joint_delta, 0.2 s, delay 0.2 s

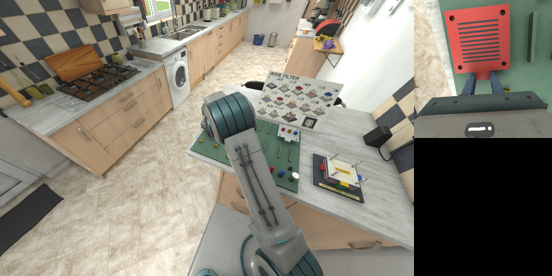R joints -57 44 -20 90 11 41 36, 516 390 38, 18 0 -98, -2 -100 0, 31. Torso joints 581. Base. Camera -6 183 669, 59 27 -76, 42 -91 0

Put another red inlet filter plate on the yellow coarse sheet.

R498485496497495518502484 B500500500
